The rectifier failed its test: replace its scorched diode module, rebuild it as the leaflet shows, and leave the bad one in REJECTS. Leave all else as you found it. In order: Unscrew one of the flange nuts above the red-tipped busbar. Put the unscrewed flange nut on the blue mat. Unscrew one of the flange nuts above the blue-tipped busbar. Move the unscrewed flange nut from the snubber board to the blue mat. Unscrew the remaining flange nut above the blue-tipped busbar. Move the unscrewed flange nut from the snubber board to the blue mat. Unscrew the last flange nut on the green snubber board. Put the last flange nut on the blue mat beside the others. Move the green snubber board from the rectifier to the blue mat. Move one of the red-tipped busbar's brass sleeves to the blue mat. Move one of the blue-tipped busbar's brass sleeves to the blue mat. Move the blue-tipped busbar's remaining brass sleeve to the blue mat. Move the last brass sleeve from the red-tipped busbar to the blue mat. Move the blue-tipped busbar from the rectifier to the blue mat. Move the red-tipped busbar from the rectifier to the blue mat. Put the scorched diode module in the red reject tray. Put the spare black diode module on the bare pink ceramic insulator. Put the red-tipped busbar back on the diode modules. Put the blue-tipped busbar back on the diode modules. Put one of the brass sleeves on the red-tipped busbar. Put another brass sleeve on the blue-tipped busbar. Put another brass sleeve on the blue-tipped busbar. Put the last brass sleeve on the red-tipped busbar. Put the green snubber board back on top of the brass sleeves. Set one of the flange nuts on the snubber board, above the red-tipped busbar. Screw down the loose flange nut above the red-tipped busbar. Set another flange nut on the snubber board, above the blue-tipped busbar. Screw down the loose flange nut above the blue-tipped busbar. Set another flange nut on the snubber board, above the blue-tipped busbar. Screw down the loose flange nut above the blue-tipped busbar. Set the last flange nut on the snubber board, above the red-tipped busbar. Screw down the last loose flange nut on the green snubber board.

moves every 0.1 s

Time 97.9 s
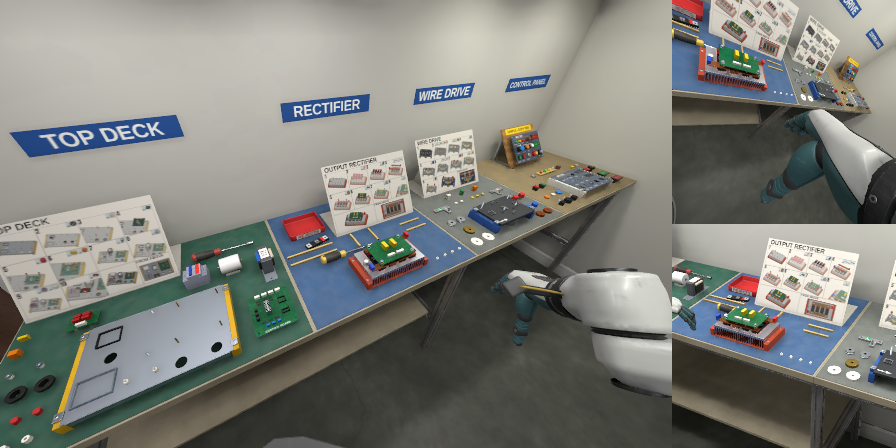C537 R590612325500600500519500598096t515488623i521606624m504606625r487607622l472604602e622521241 E511538

R498499500
R499496500
R499491500e501495498
R499486500e501489499
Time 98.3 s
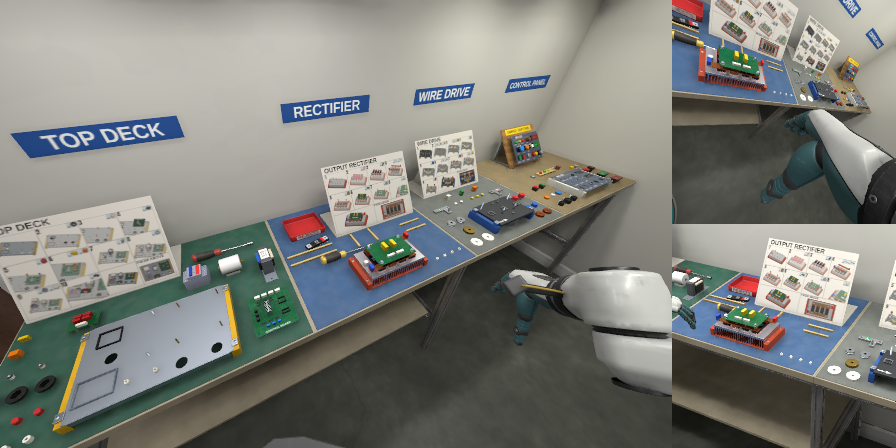C537 R590612325500600500519500598096t515488623i521606624m504606625r487607622l472604602e622522241 E511538

R498487501e502489500
R498495500
hold
hold
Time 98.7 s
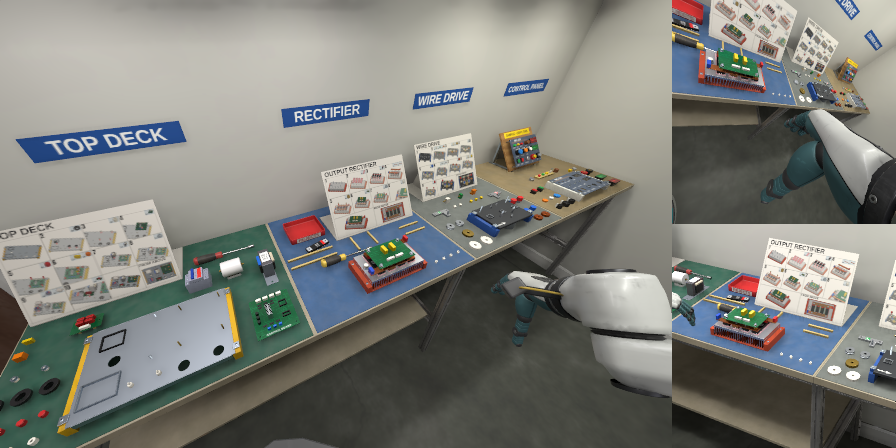C537 R591612325500600500519500598096t515488623i521606624m504606625r487607622l472604602e622521242 E511538

hold
hold
B500500501
B503498508
B507495521
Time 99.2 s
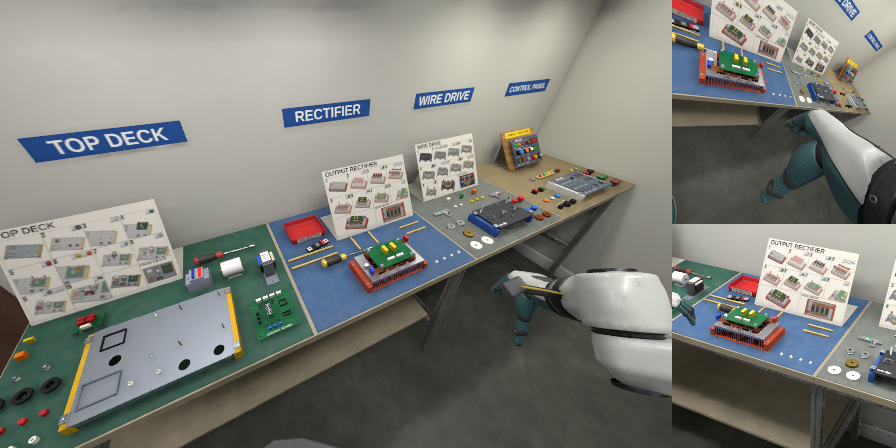C537 R591612325500600500519500598096t515488623i521606624m504606625r487607622l472604602e623521242 E511538

B512493534
B516490546
B519488556
B522487564
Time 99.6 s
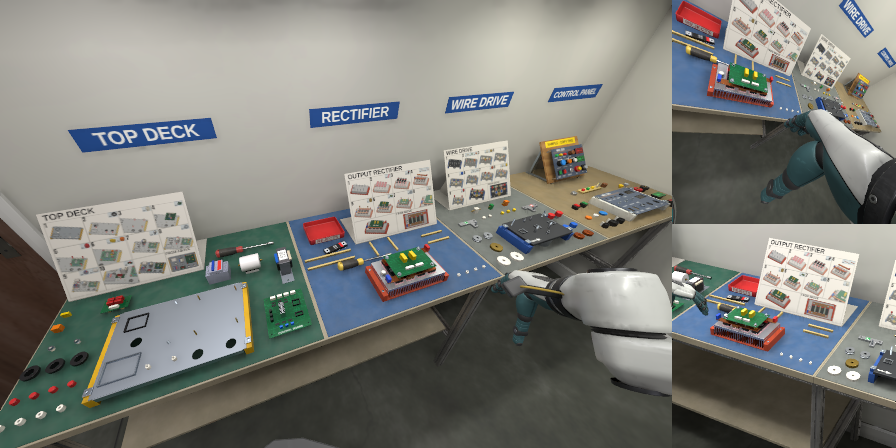C537 R591612325500600500519500598096t515488623i521606624m504606625r487607622l472604602e623521242 E511538

B525486571
B527484576
B527484578
B527485577
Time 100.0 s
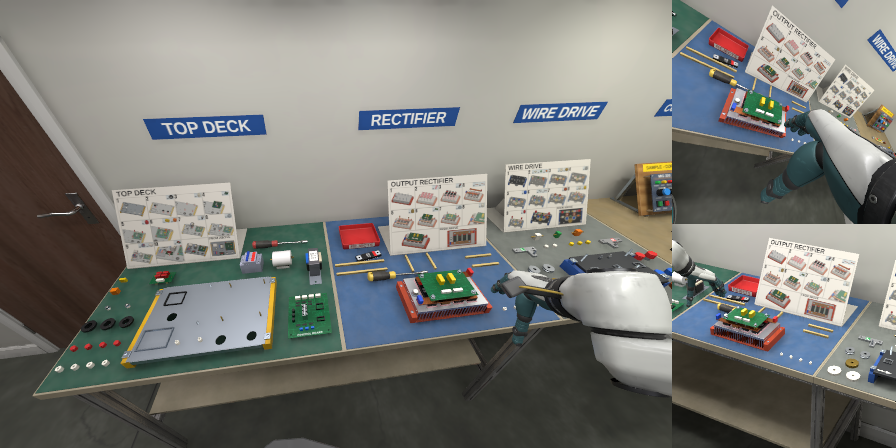C537 R590612325500600500519500598096t515488623i521606624m504606625r487607622l472604602e622521242 E511538

B526485575
B524486569
B522487562
B518489551
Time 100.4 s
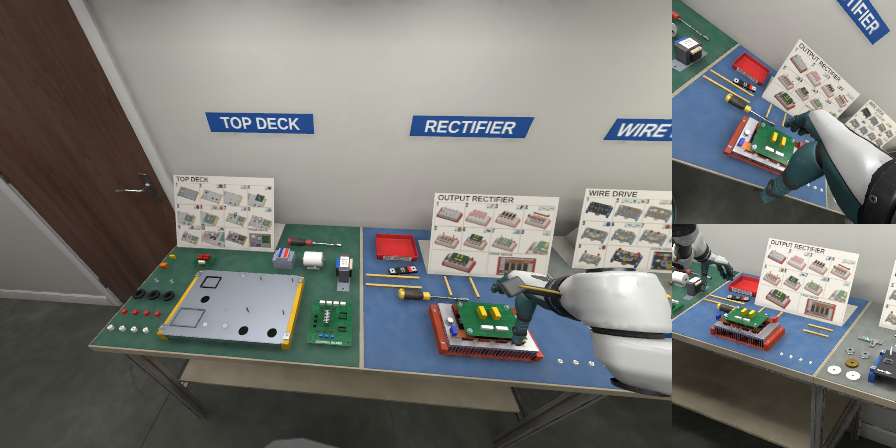C537 R590612325500600500519500598096t515488623i521606624m504606625r487607622l472604602e621521241 E511538

B514491541
B510494528
B505497516
hold
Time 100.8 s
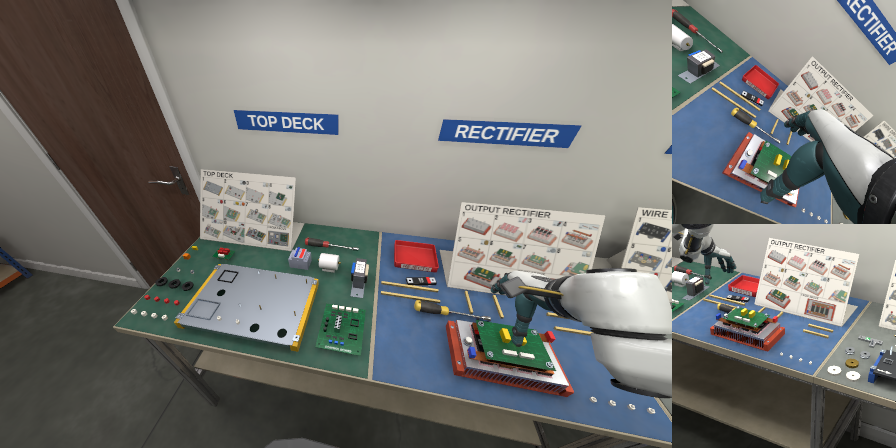C537 R590612324500600500519500598096t515488623i521606624m504606625r487607622l472604602e621521241 E511538

hold
hold
hold
hold
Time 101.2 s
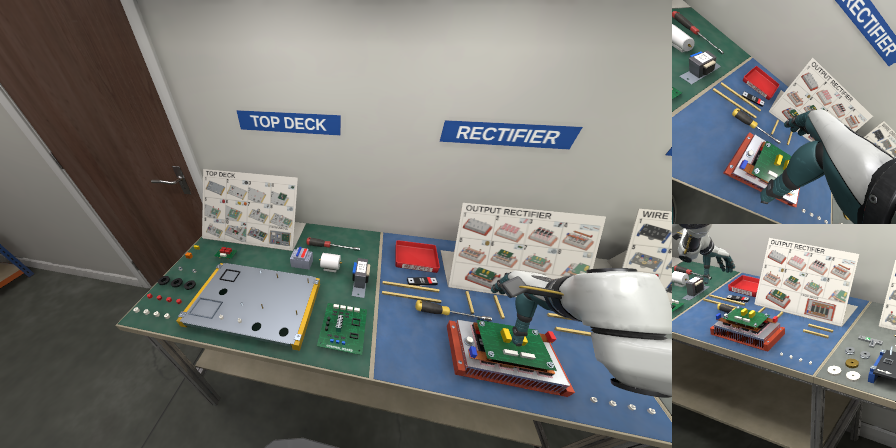C537 R591612325500600500519500598096t515488623i521606624m504606625r487607622l472604602e623521242 E511538

hold
hold
hold
hold
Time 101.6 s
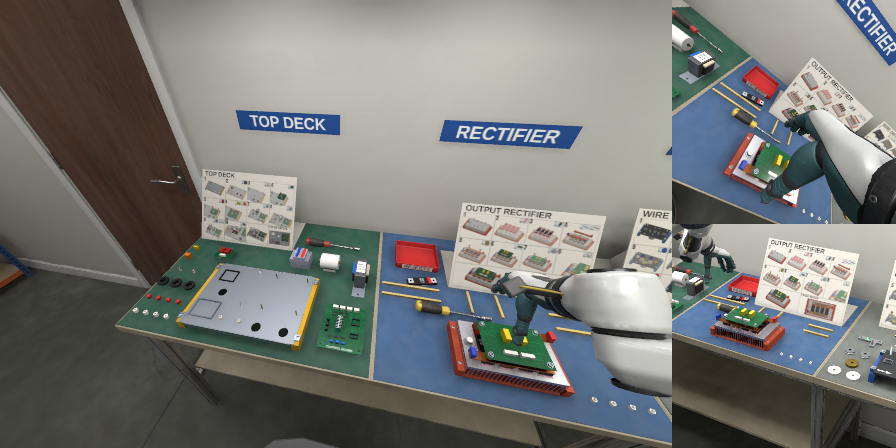C537 R590612325500600500519500598096t515488623i521606624m504606625r487607622l472604602e622521242 E511538

E492502
E470506
E437513
E403519
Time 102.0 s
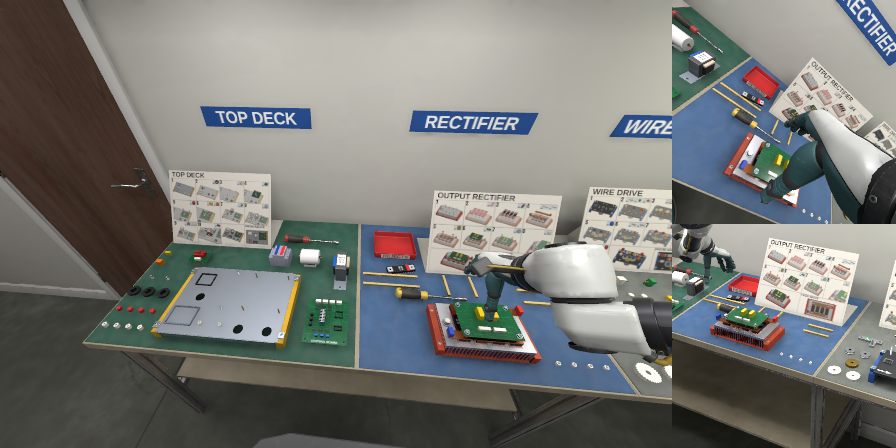C539 R575612338500600500503500600096t515488623i521606624m504606625r487607622l472604602e619521260 E503540

E379524
E368527
E372526
E393522
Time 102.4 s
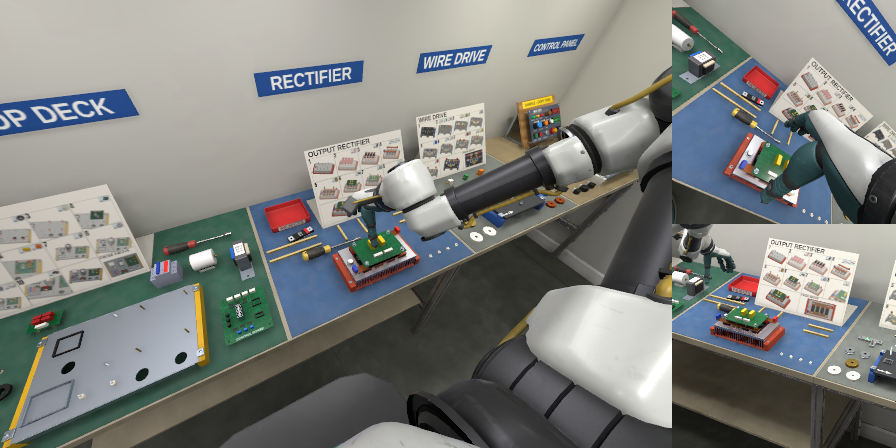C545 R510610361500600500451500587096t515488623i521606624m504606625r487607622l472604602e588519317 E472546

E428514
hold
hold
hold
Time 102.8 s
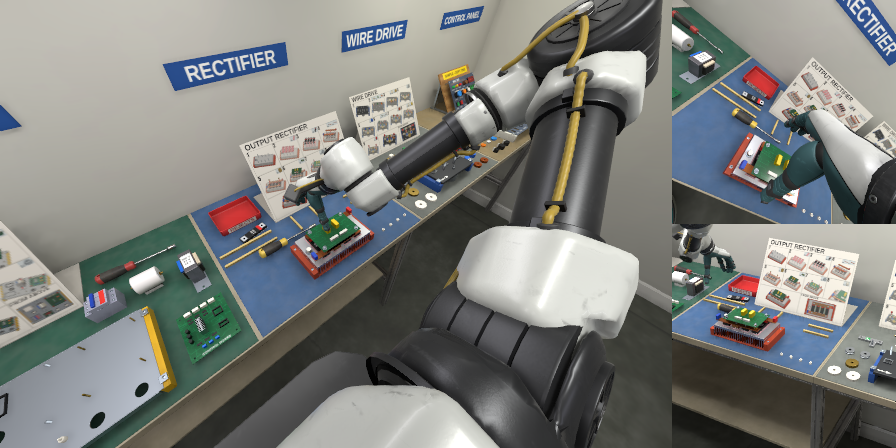C547 R486609360500600500436500577096t515488623i521606624m504606625r487607622l472604602e571518332 E461548

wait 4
Rm500498500
Ri498500500m500481499r500489501l500498501
Ri496500500m500456485r500458494l502476507
Ri495500500m502445462r502437467l506446496
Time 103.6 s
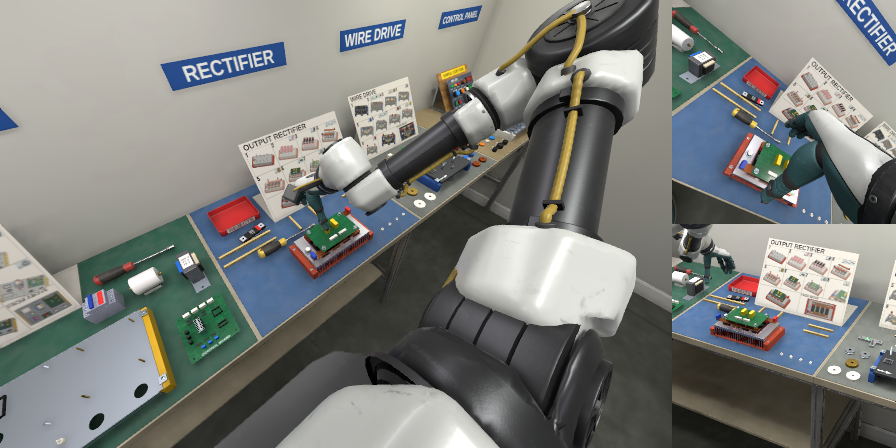C547 R486609360500600500436500577091t515488623i519606624m504583622r487589622l472597606e570518332 E461548

Rm502460457r503451448l507440468
Ri498500500m502484470l505463455
Rm501496488l501490466
Rm500499494l500500486
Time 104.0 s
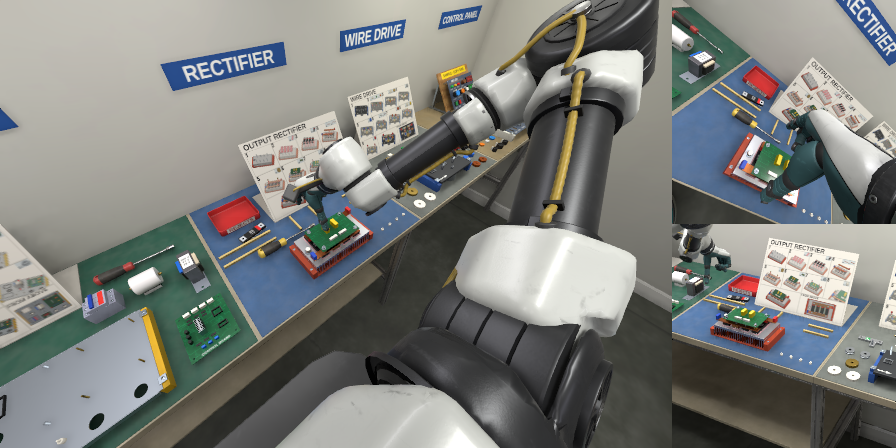C547 R486609360500600500436500577072t515488623i515605624m506544579r490540571l479538566e570518332 E461548

Rm500500495r500500495l500501494
hold
R499498500
R499497501501500501500
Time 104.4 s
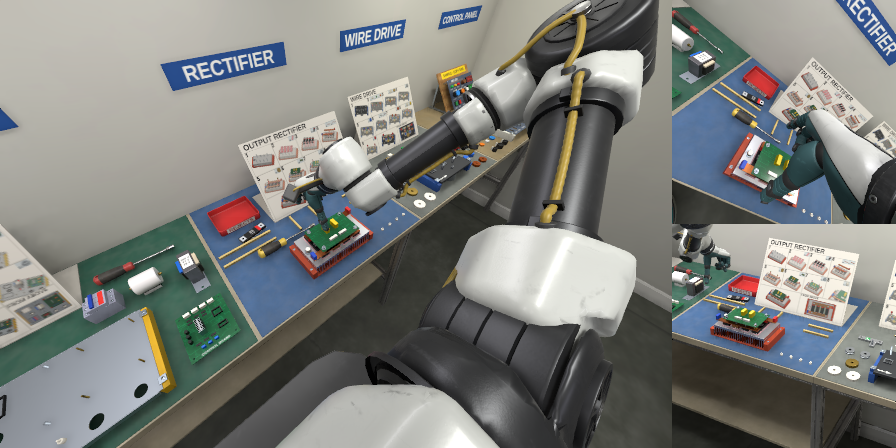C547 R486609360500600500436500577072t515488623i515606624m506544574r490540566l479539560e570518332 E461548

R499496502502500502500
R499495504502499503500
R498493505502499503500
R498492506503499504500
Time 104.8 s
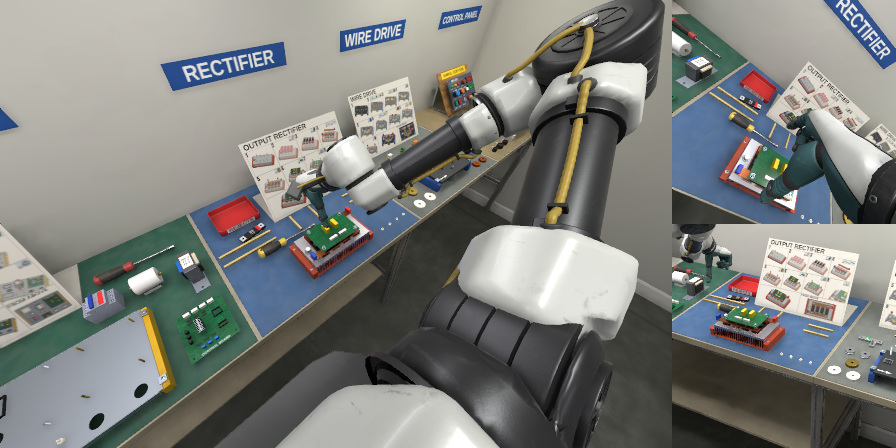C547 R486607362496600502435496576072t515488623i515606624m506544574r490540566l479539560e574521331 E461548

R498492507504499504500
R499491509504499505500
R499490510505499506500
R500489511506499506500
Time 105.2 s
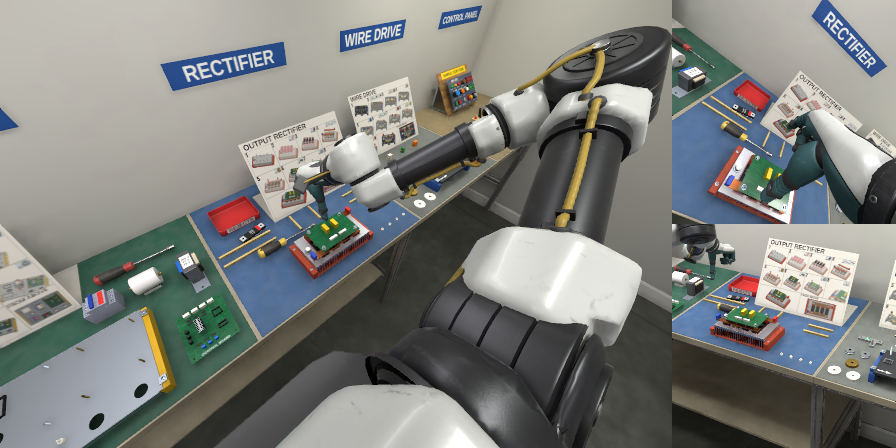C547 R485604366489599508435487575072t515488623i515606624m506544574r490540566l479539560e580527330 E461548

R500488511506499506500
R500487512507499507500
R501488512507500507500
R502488513508500507500
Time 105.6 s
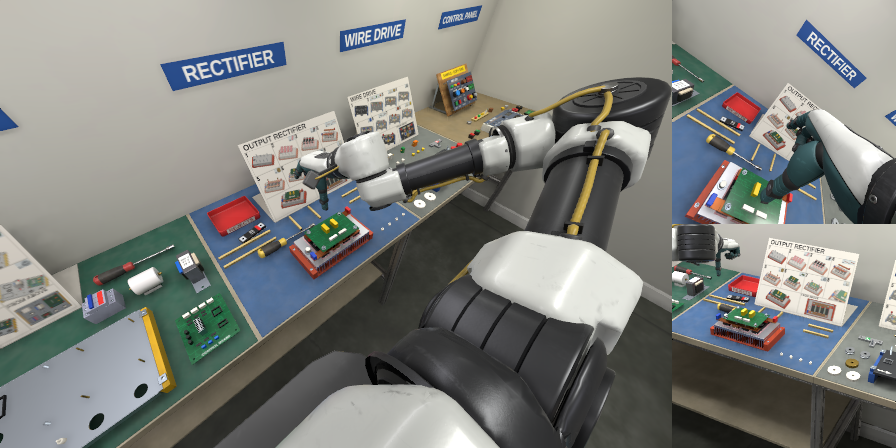C547 R485599372479596517436474572072t515488623i515606624m506544574r490540566l479539560e587538327 E461548

R502487514509501508500
R502487515509501508500
R503488514509501508500
R503489514510502507500
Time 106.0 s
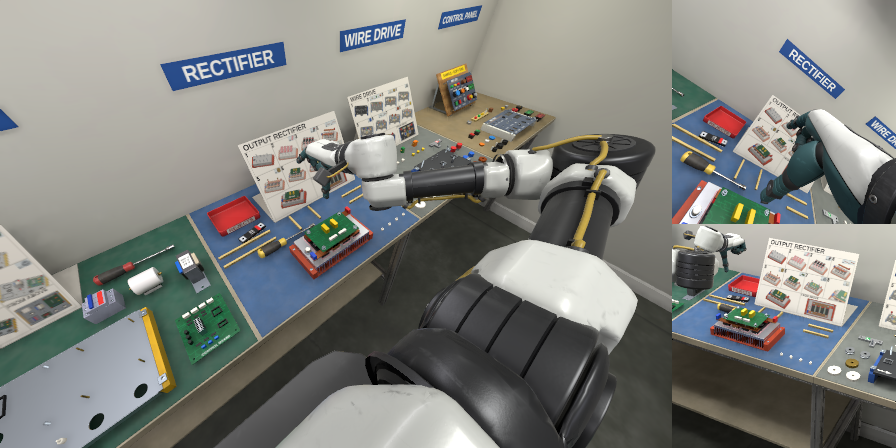C547 R487594379469591529440458568072t515488623i515606624m506544574r490540566l479539560e593555323 E461548

R503490514510503507500
R503491513510503507500
R503491513510503507500e497558484
R503493512510504507500e492560483
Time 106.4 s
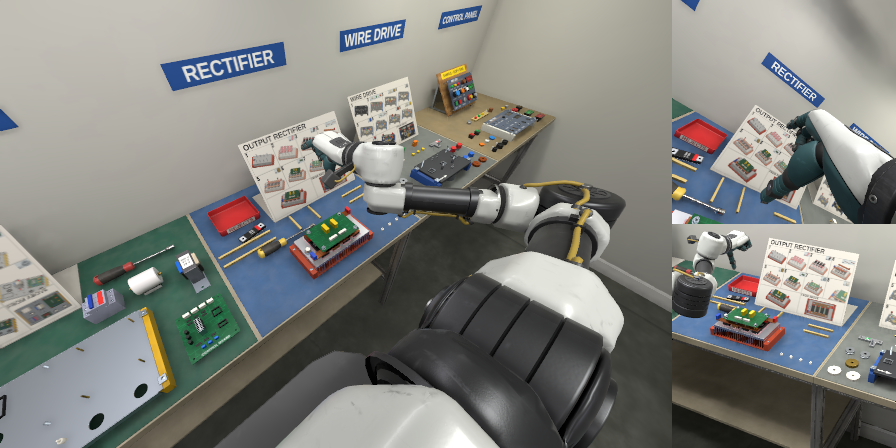C547 R489590385461582543448443564072t515488623i515606624m506544574r490540566l479539560e594573318 E461548

R502494511509505507500e487554484
R501495510509505506500e484549485
R499496510509505506500e479548485
R498498508508506505500
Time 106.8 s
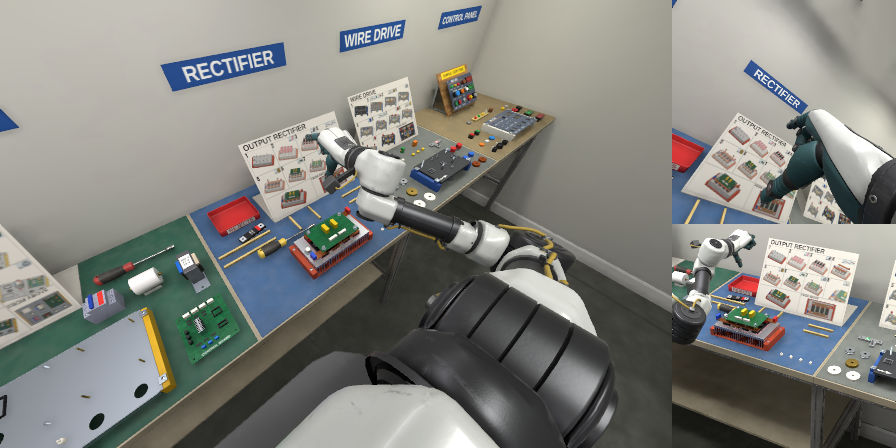C547 R490588390457572555459430559072t515488623i515606624m506544574r490540566l479539560e587594312 E461548

R497499507508506505500
R495499506507506504500
R493500505506507504500
R491500504506507504500
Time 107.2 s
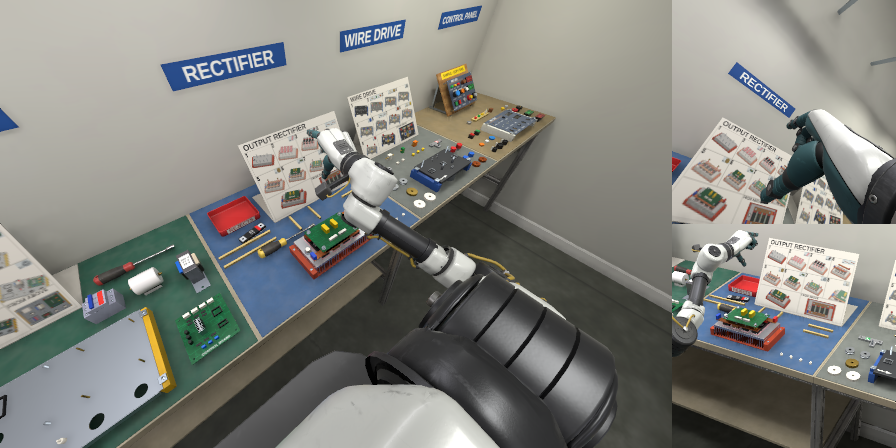C547 R489588394459563566469422555072t515488623i515606624m506544574r490540566l479539560e573612306 E461548

R490500503505507503500
R493499503503510503500
R499497504501515504500
R505495503498520504500
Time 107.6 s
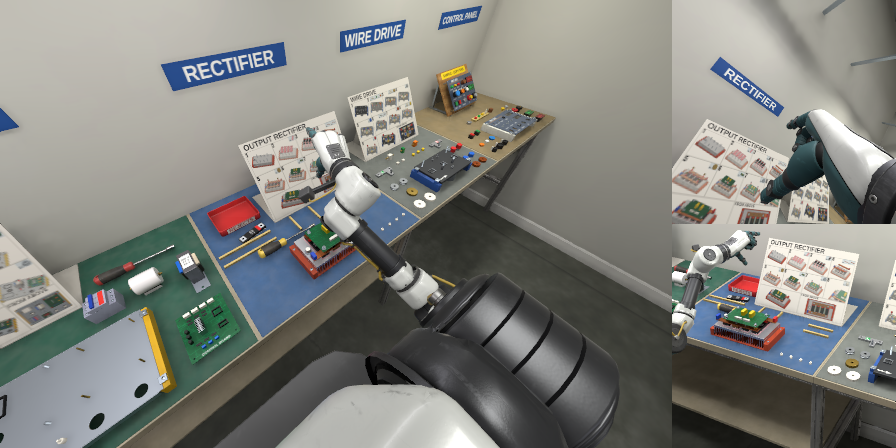C547 R487587396466558574481419555072t515488623i515606624m506544574r490540566l479539560e555624300 E461548

R509492502496523505500
R509487501495524507500
R507484500494524509500
R505485499492522510500
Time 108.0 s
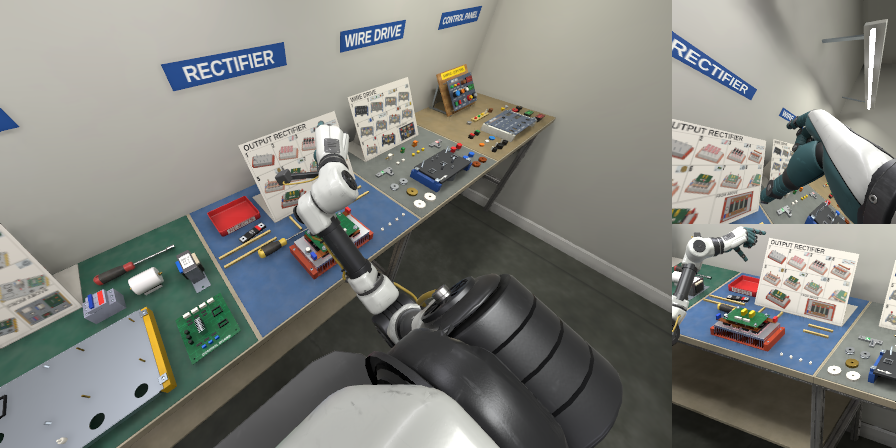C547 R492583397486561578509423563072t515488623i515606624m506544574r490540566l479539560e533627298 E461548

R501491497489520511500
R497501495486518510500
R491519494482514507500
R486540493478510503500
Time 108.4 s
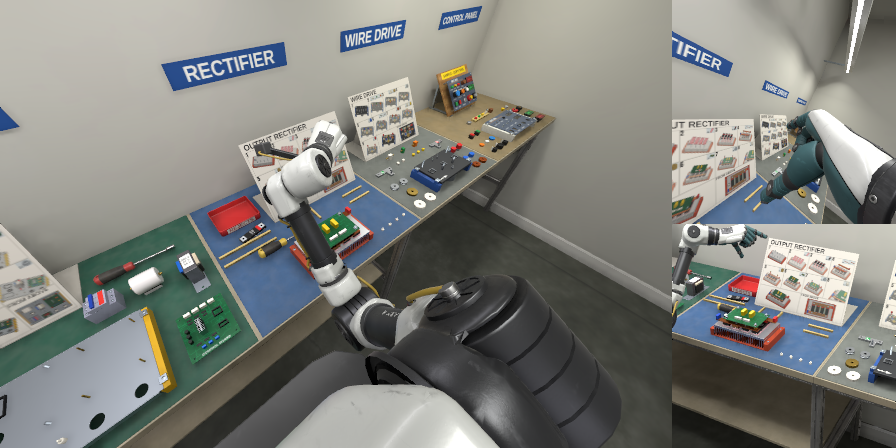C547 R491586395495575566535439571072t515488623i515606624m506544574r490540566l479539560e513624300 E461548

R484554492476506501500
R484558490476504499500
R486554487477503499500
R487548485480502499500
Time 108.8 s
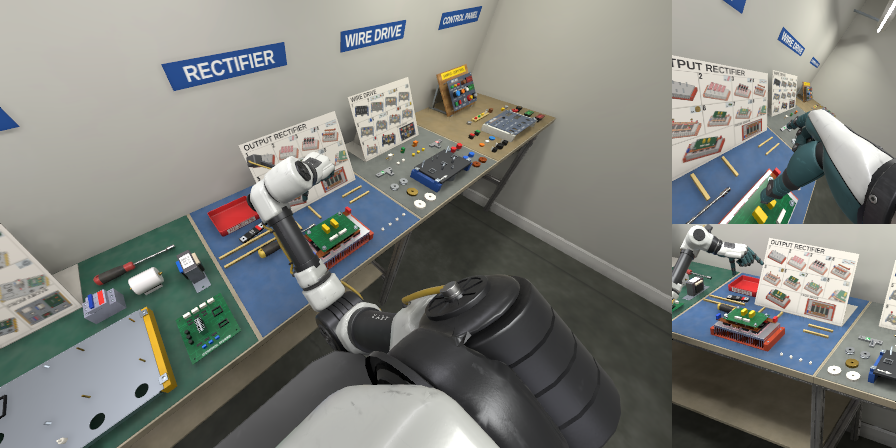C547 R485610390499593537541466585072t515488623i515606624m506544574r490540566l479539560e507623296 E461548

R489540484483502498500
R491534484484501498500
R493526485487501499500
R495520487490501499500
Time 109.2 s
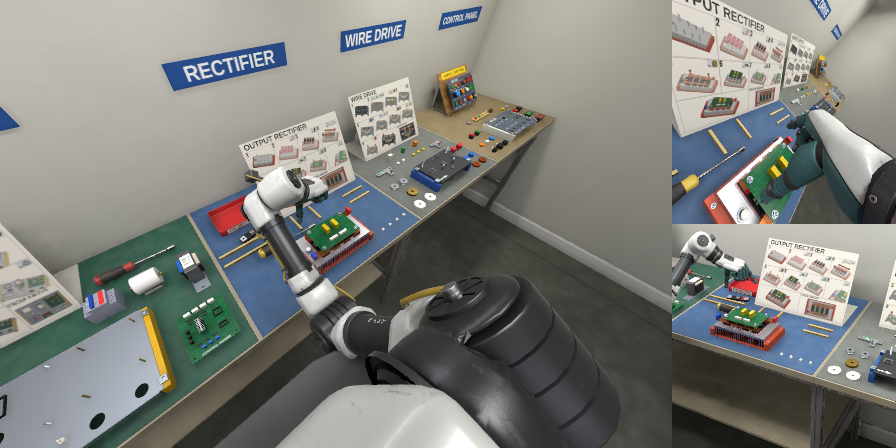C547 R482626384502599516542485590072t515488623i515606624m506544574r490540566l479539560e504623294 E461548

R496515490493501499500
R497508493495501499500
R498503496
hold
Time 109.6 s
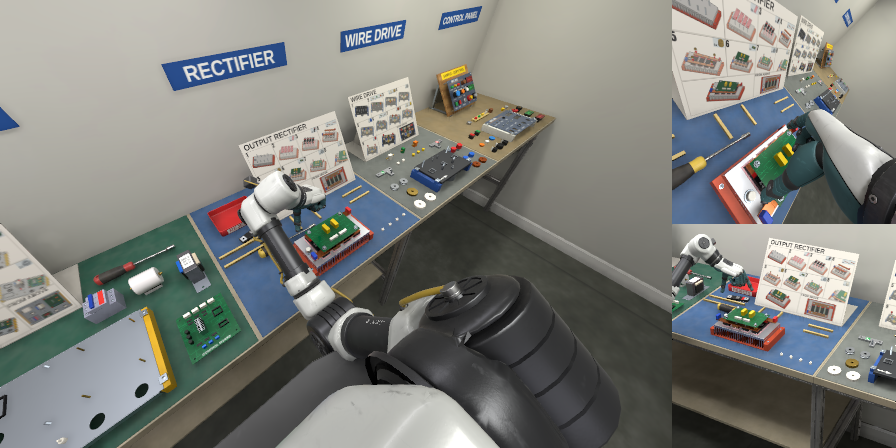C547 R480631381504600508543491590072t515488623i515606624m506544574r490540566l479539560e503623294 E461548

R500499498
hold
hold
hold
hold
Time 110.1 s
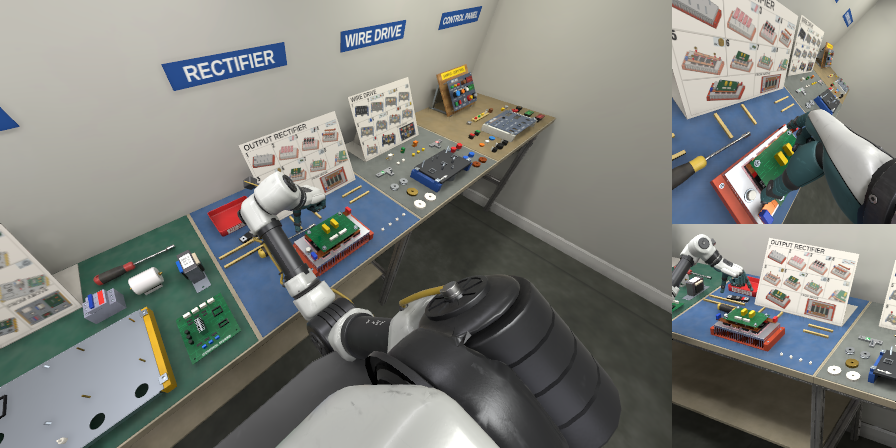C547 R480631381504600508543491590072t515488623i515606624m506544574r490540566l479539560e503623293 E461548

R500496498
hold
hold
R499498498
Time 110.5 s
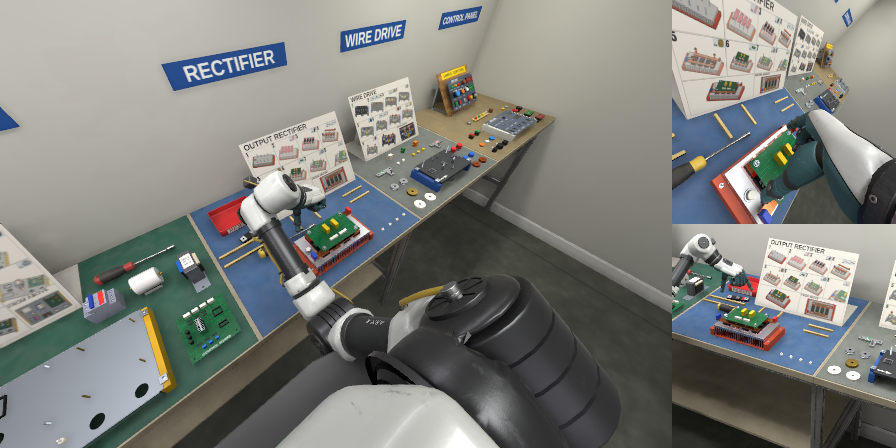C547 R480630380504600508543491590072t515488623i515606624m506544574r490540566l479539560e503623293 E461548

hold
Rt500502501i500498501
Rt500512502i500489502
Rt500512501i500488501
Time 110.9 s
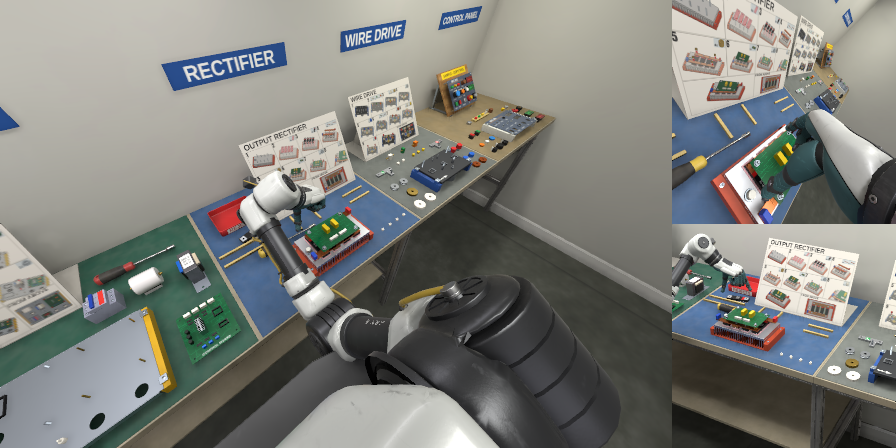C547 R480630380504600508543491590062t515494624i515597626m506544574r490540566l479539560e503623293 E461548

Rt500513501i500490500
Ri500495498
Ri500491488
Rt500500497i501488482
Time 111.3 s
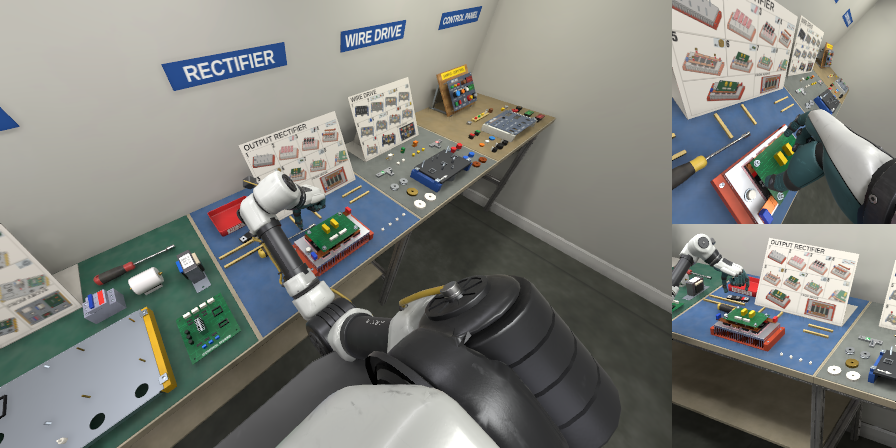C547 R480630380504600508543491590044t515504625i515583619m506544574r490540566l479539560e503623293 E461548

Rt500504493i501490485
Rt500509485i501491493
Rt500510484i501490499
Rt500510488i501488499
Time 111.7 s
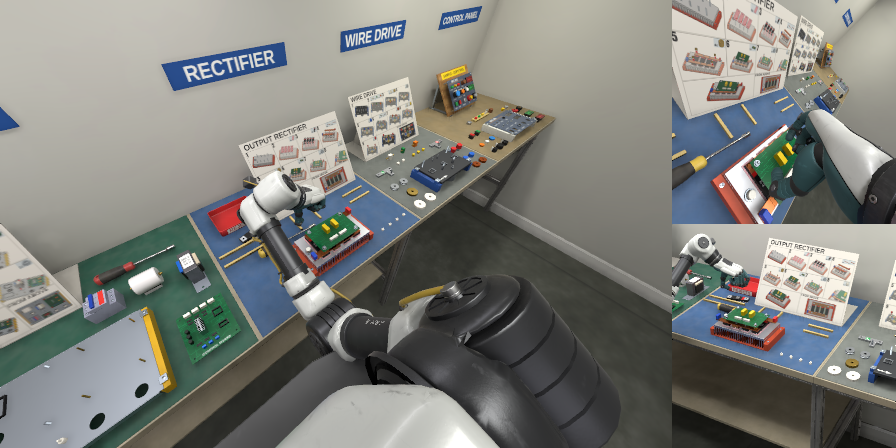C547 R480630380504600508543491590027t516515609i517570608m506544574r490540566l479539560e503623293 E461548

Rt501510495i500495500
Rt502510499i501495500
Rt501510500
Rt501508500
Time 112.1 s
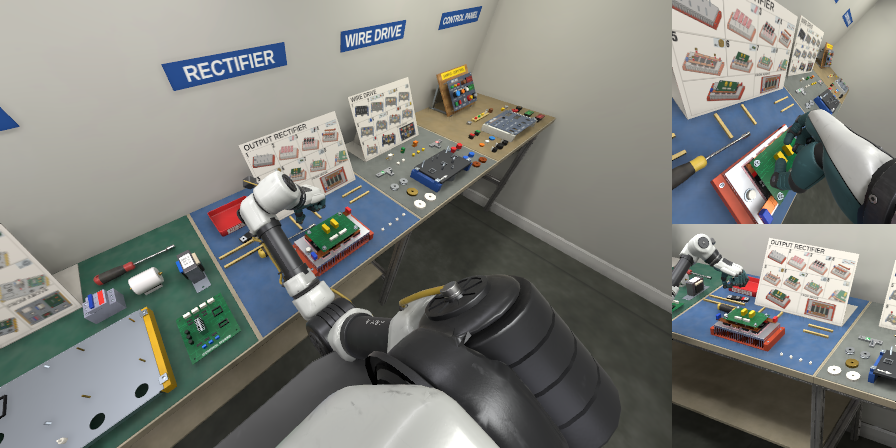C547 R480630380504600508543491590012t517527607i518564608m506544574r490540566l479539560e503623293 E461548

Rt500499499
Rt500498499i500496499m500500499r500500498l500500499
Rt500501500i499500500m500500501r500501500
Rm500500501
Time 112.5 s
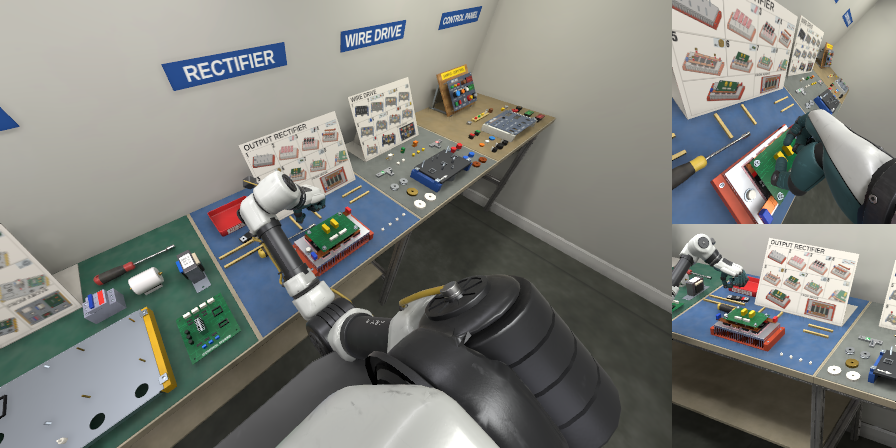C547 R480630380504600508543491590010t517528607i518562608m506544574r490540566l478539559e503623293 E461548

Rt500501500i500501500r500500501
Rl501500501
R500499498t500502500
hold
R500500499
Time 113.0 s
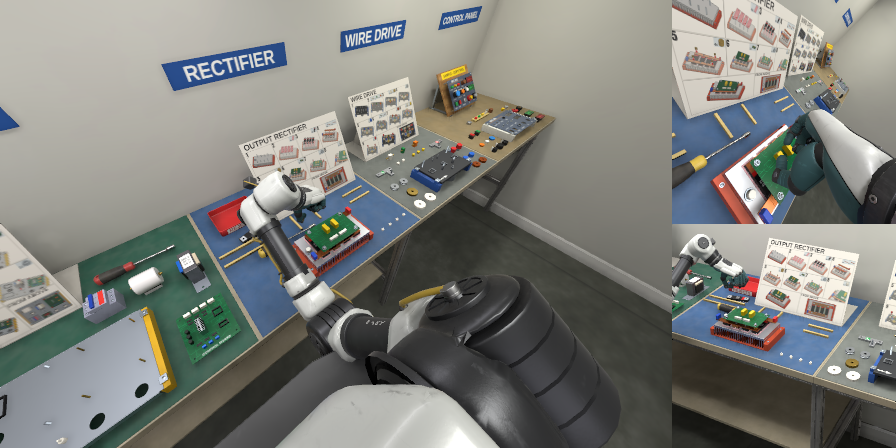C547 R480631380504600508543491590008t517531607i518563608m506544575r490540566l479539560e503623293 E461548

R500500499
R500501499
R500501498
R500502498
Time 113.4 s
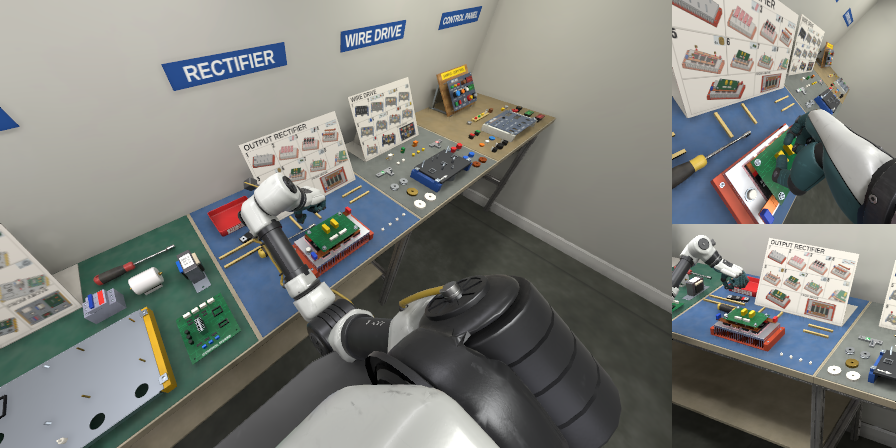C547 R480632380504600508543491590007t517531607i518563608m506544575r490540566l479539560e503623293 E461548

R500502499
R500502499
R500502499
R499503499
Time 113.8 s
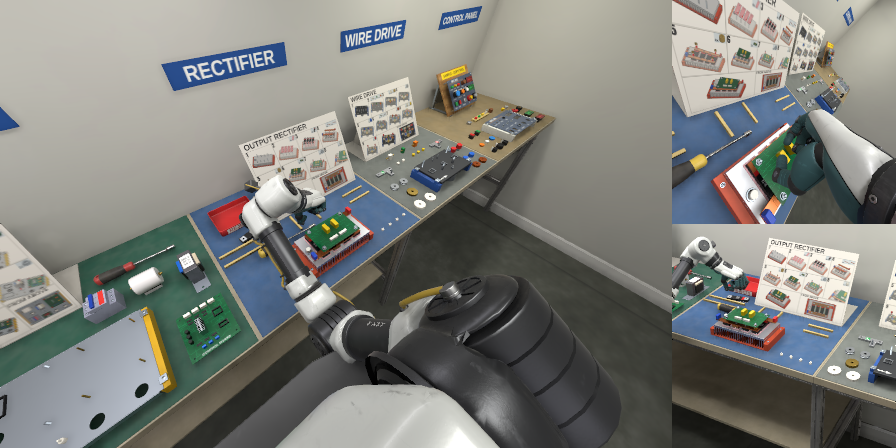C547 R480633380504600508543491590007t517531607i518563608m506544575r490540566l479539560e504624292 E461548

R499504499
R500505498
R500505498
R500505498
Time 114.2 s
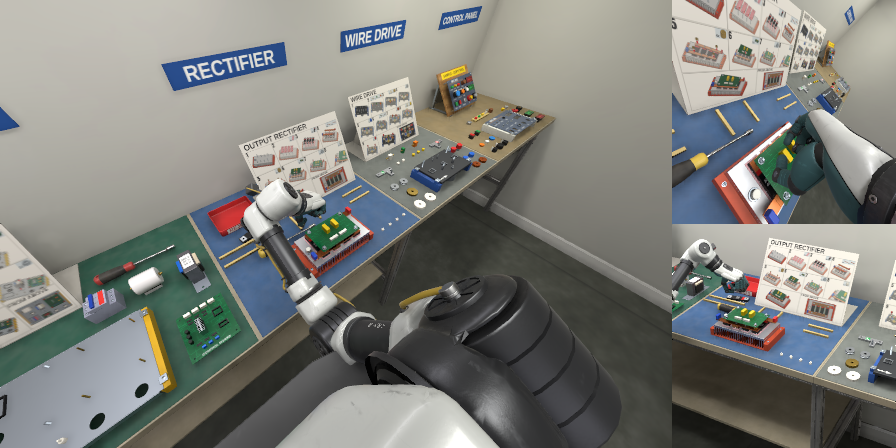C547 R480636380504600508543491590007t517531607i518563608m506544575r490540566l479539560e504624292 E461548

R500505499
R500506499
R500506499
R500507498
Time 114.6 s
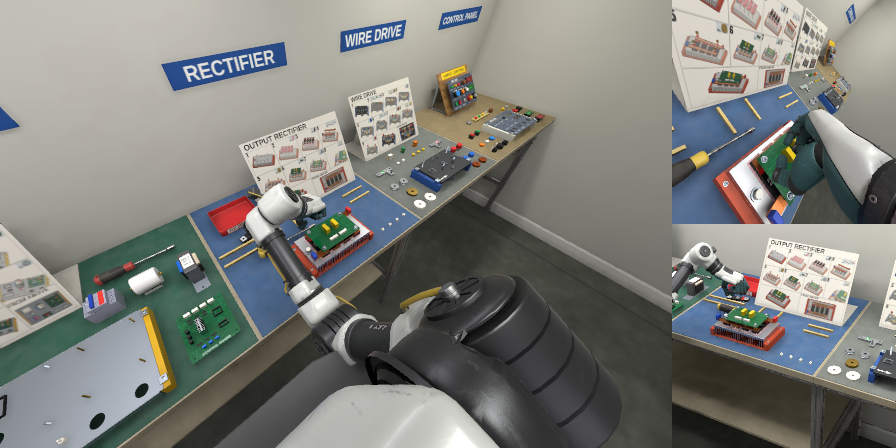C547 R480639380504600508543491590007t517531607i518563608m506544575r490540566l479539560e505625291 E461548

R500507499
R500508499
R500508499
R500509498
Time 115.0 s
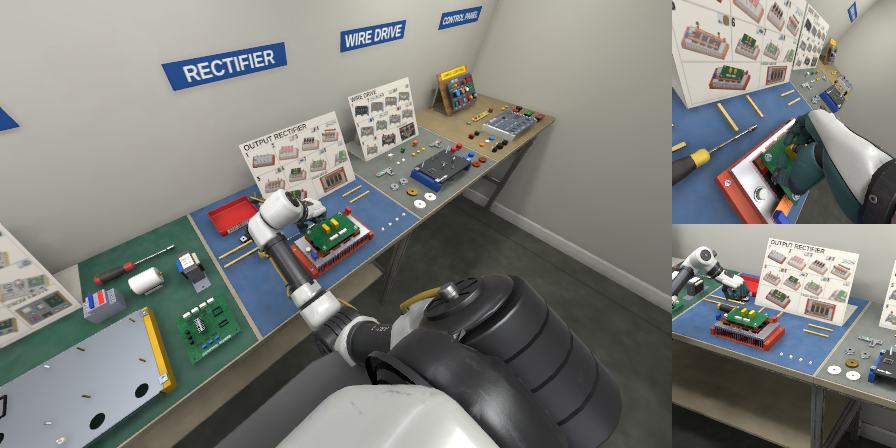C547 R481643380504600508543491590007t517531607i518563608m506544575r490540566l479539560e506625290 E461548

R499509499
R499509499
R500509499
R500509499
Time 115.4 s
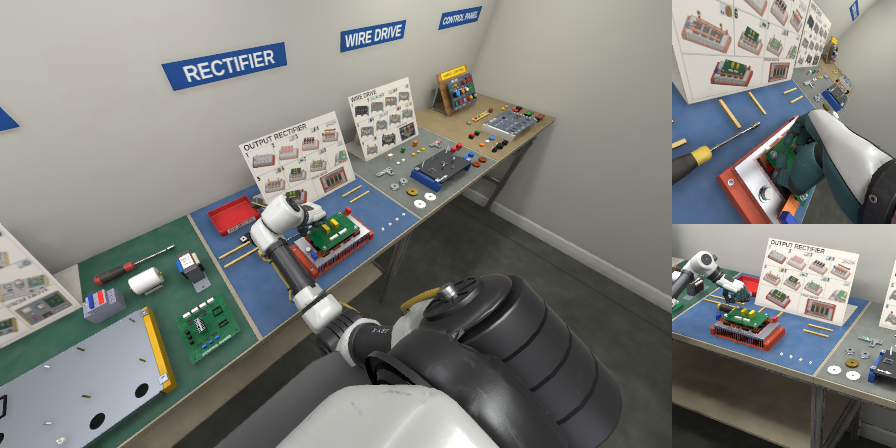C547 R480648381504600508543491590007t517531607i518563608m506544575r490540566l479539560e508626289 E461548

R500510498
R500507498
hold
hold
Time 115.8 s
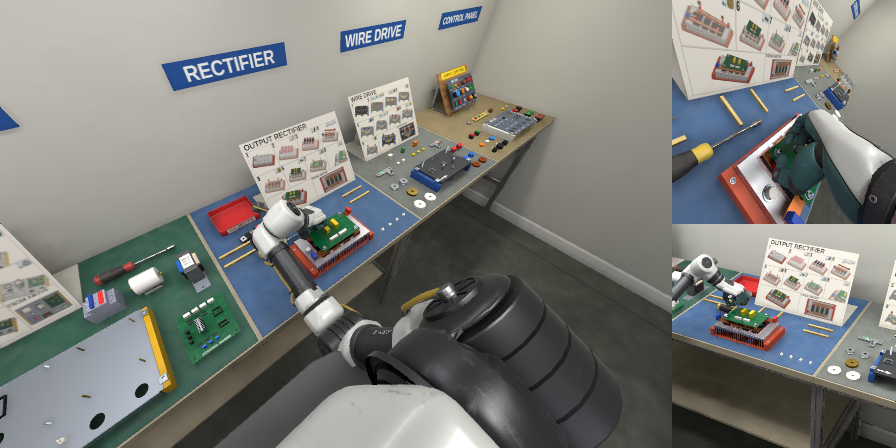C547 R480651380504600508543491590007t517531607i518563608m506544575r490540566l479539560e508627288 E461548

R500504499
R500509500
R500508499
hold
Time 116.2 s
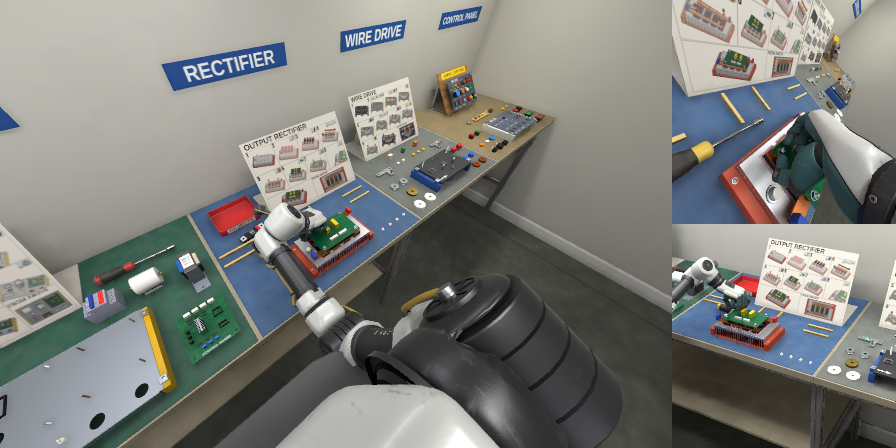C547 R481654381504600508543491590007t517531606i518563608m506544575r490540566l479539560e509627288 E461548

hold
hold
R499499500t500499500
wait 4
Rt501504500i501495500
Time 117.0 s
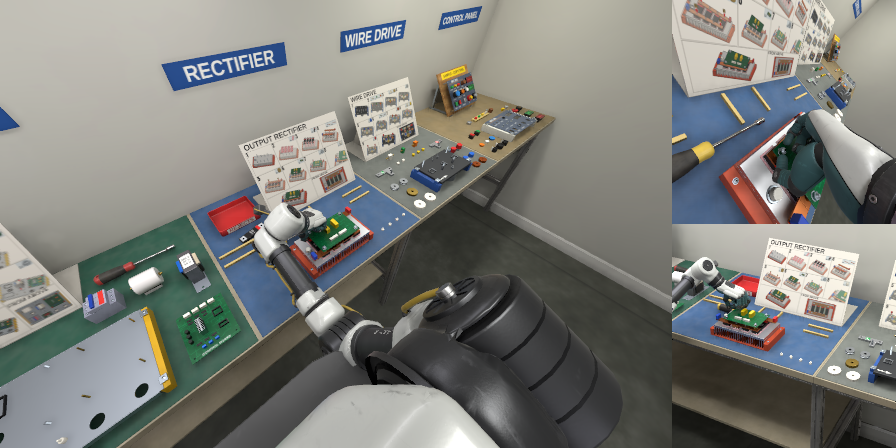C547 R480654381504600508543491590007t517531606i518563608m506544575r490540566l479539560e509627288 E461548

Ri500495500
Rt500504500i500495500
Rt500498500i500495500
Ri501495500
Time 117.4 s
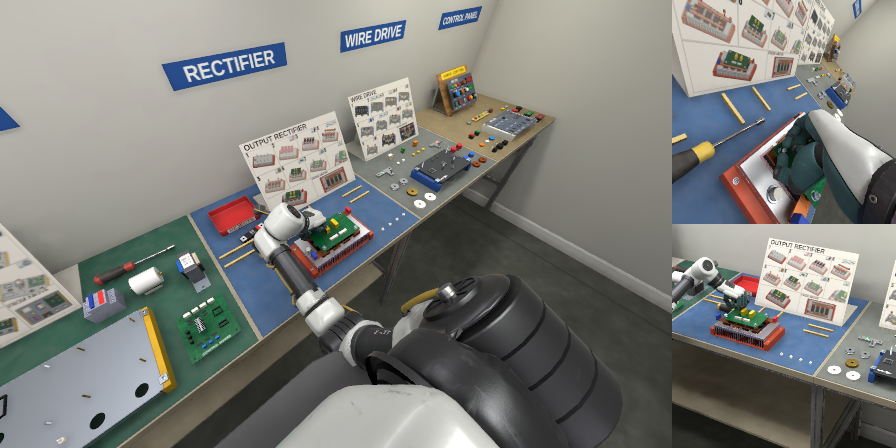C547 R480654381504600508543491590002t517533606i518557608m506544575r490540566l479539560e509627288 E461548

Rt500499500i500499499
Rt501504498i501496497m500500498r500500498l500500499
R499499498t501510496i502492495m500500497r500500497l500500497
R499499499500496500500t501512495i502490494m500500497
